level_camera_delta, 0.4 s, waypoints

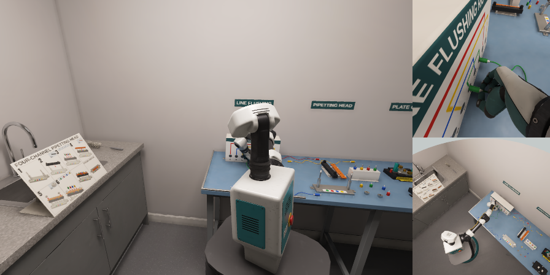R 315 710 1432, -10 85 53, 95 24 -22, 0, tips 16 38 105, 19 54 108, 7 45 63, -11 43 56, -22 42 51. Base. Camera 746, 0 34 94, 100 0 0

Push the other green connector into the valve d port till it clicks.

R500499499501500500500t502503499i501495497m500499500r500500500l500500500 B500500500
